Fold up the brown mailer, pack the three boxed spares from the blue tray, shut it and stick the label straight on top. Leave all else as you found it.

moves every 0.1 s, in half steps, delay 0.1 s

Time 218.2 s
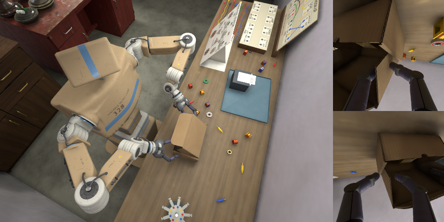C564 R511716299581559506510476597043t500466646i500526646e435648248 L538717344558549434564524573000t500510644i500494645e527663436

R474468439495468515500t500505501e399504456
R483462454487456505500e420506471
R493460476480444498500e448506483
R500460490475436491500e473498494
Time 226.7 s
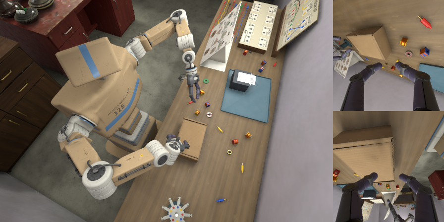C564 R515709312525584549414496551050t500466646i500533646e446640261 L541703372521575438551546573030t500524646i500477646e517651469

R503448446512558482500
R503460458509546486500
R501474474506528491500t500499500
R500488490503512496500
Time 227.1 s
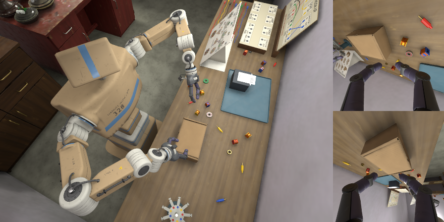C564 R517700302551576540438500579050t500466646i500533646e432640249 L541703371521575438551546573030t500524646i500477646e517651469

R498496500
hold
hold
B499500496
B495501485
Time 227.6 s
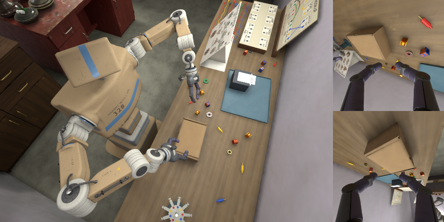C564 R517699301553575540440500580051t500466646i500533646e430641248 L541703371521575438551546573030t500524646i500477646e517651469

B489503468
B483505451
B480507440
B477508431
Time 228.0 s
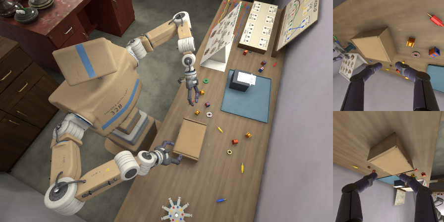C564 R508699296556575535447500585051t500466646i500533646e417641250 L537703364516575436556546568030t500524646i500477646e521651463

B477508430
B477507432
B480506439
B483505449
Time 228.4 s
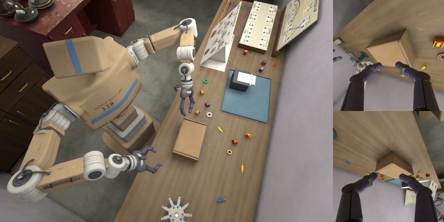C564 R484699287562575524464500593051t500466646i500533646e386641260 L526703348503575434569546556030t500524646i500477646e529651448

B488504465
B494502483
B498501491
B499502487
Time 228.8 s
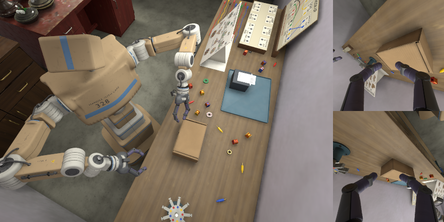C564 R470699284564575517475500597051t500466646i500533646e370641267 L518703340496575434574546548030t500524646i500477646e533651439

B497504475
B495505463
B493507451
B492508442
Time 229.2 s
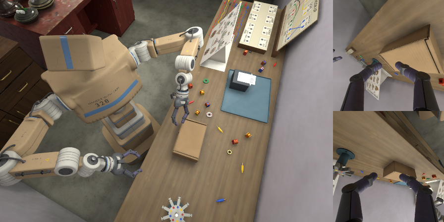C564 R463699282565575513481500598051t500466646i500533646e362641272 L515703335491575435577546543030t500524646i500477646e536651433

B492509434
B491510426
B490511421
B489512418
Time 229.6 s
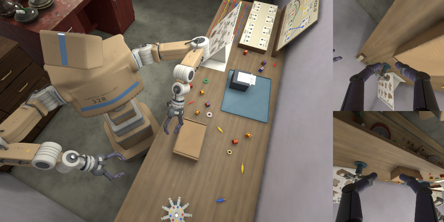C564 R443699278566575500500500600051t500466646i500533646e342641287 L504703320480575438584546528030t500524646i500477646e542651413

B489512419
B490511420
B490511420
B491510426
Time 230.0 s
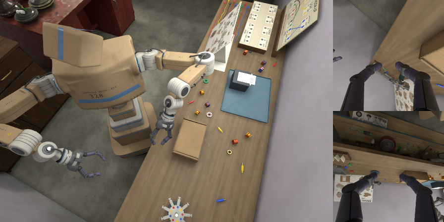C564 R417699279564575485523500597051t500466646i500533646e320641311 L486703306466575444588546508030t500524646i500477646e545651387

B491510433
B492508442
B494507452
B495505462
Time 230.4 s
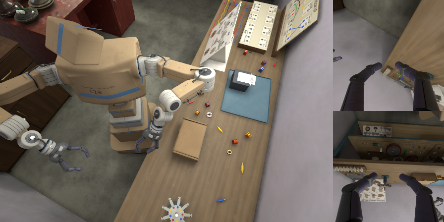C564 R396699284560575473541500591051t500466646i500533646e308641335 L469703297455575452588546491030t500524646i500477646e542651365

B497503474
B498502486
B499502491
B497505484
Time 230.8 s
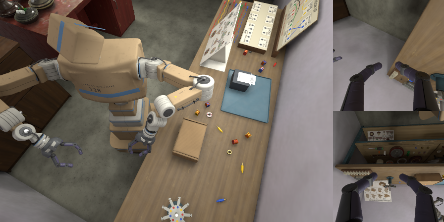C564 R387699287558575468549500587051t500466646i500533646e303641345 L461703295452575456587546483030t500524646i500477646e540651356

B495510468
B493516451
B492520438
B491522431
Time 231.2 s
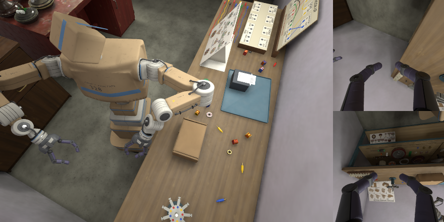C564 R381699292555575463556500583051t500466646i500533646e302641356 L455703293448575460585546476030t500524646i500477646e539651347

B491523428
B491522430
B491520436
B492517445
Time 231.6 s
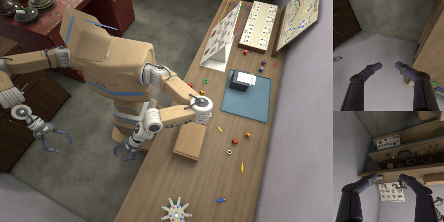C564 R368699304546575453571500570051t500466646i500533646e304641383 L441703290441575471579546460030t500524646i500477646e534651327

B494512460
B497507478
R498498502
hold
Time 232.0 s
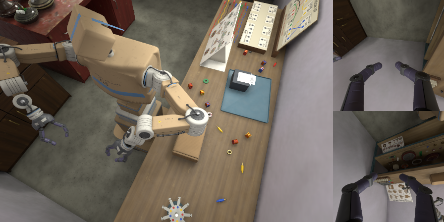C564 R361699313540575448579500561051t500466646i500533646e307641398 L432703290438575478573546450030t500524646i500477646e529651315

hold
hold
hold
hold
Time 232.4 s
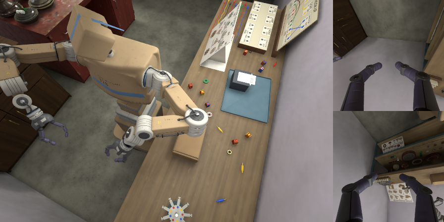C564 R361699312540575448579500561051t500466646i500533646e307641399 L432703290438575478573546450030t500524646i500477646e529651315

hold
L509494486502490509500
L519488467507478518500
L532482443512462531500
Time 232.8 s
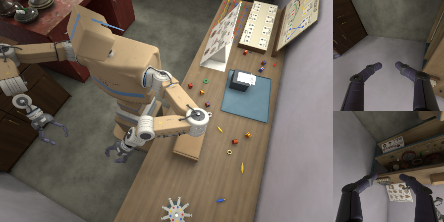C564 R361699312540575448579500561051t500466646i500533646e307641398 L433703288436573476574550454030t500524646i500477646e530652316

L540476427516450540500
L546474416519442547500
L547474412518442549500
L545472409518440549500
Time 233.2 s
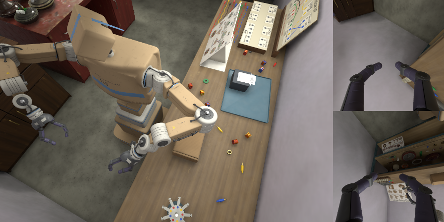C564 R361699312540575448579500561051t500466646i500533646e307641399 L441698272429558460566574488030t500524646i500477646e540659321

L545472413519440547500
L552472417517440546500
L565474426512442541500
L589476445504448529500
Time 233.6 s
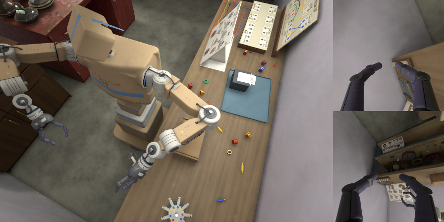C564 R361699312540575448579500561051t500466646i500533646e307641398 L451693253434541437537591521030t500524646i500477646e545664325

L614476461496450518500
L632478476492452509500
L641478482491452504500
L640482484491454502500
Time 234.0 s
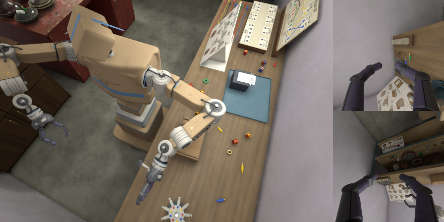C564 R361699312540575448579500561051t500466646i500533646e307641398 L476688244456533417516594528030t500524646i500477646e553666334

L643480483489454502500
L643480483489454502500
L644480483491454502500
L643480483491454502500e514508530
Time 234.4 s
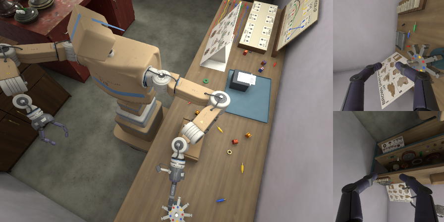C564 R361699312540575448579500561051t500466646i500533646e307641398 L507685240484526405506596526030t500524646i500477646e559667345

L641482489491454502500e512510523
L635488508494454501500e511512525
L634496532496454501500e511508537
L629502556496454499500
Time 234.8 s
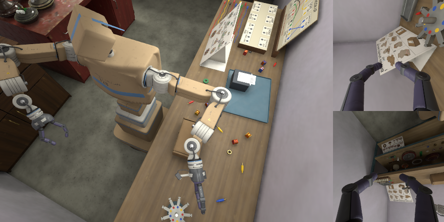C564 R361699312540575448579500561051t500466646i500533646e307641398 L537683239515522404497598522030t500524646i500477646e562669352

L626506571498454500500
L621508576500456500500
L624510579500454500500
L623510577500454500500
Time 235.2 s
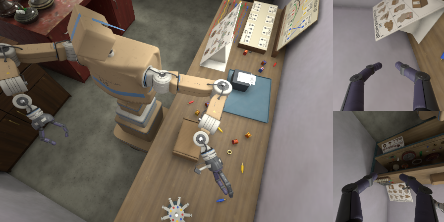C564 R361699312540575448579500561051t500466646i500533646e307641398 L564684253544521413490598518030t500524646i500477646e566671364

L621510574500456500500e507508536
L621510574500456500500e504512531
L621512576500456500500e498510528
L618512582500454498500
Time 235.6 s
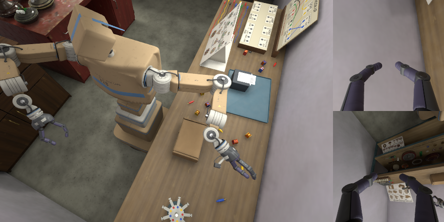C564 R361699312540575448579500561051t500466646i500533646e307641398 L590687269569521430485598514030t500524646i500477646e567672373

L614512591500454498500
L593512603500454500500
L579512619500452500500
L568514625500452500500
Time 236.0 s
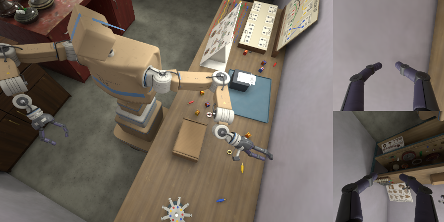C564 R361699312540575448579500561051t500466646i500533646e307641398 L613690289587521456481598509030t500524646i500477646e567674380

L567516630500452500500
L565516630500452500500
L564514632500452500500
L564516632500450500500
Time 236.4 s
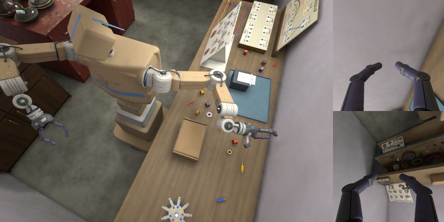C564 R361699312540575448579500561051t500466646i500533646e307641398 L627694316597521487479598503030t500524646i500477646e565681388

L564516632500450500500
L563516630500452500500
L562518633500452500500
L552522633500452500500
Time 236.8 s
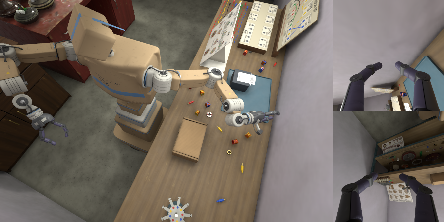C564 R361699312540575448579500561051t500466646i500533646e307641398 L640698344595521521479598496030t500524646i500477646e563683393

L543530638500448500500
L530538639500448500500
L522542637500448498500
L519542633496450497500
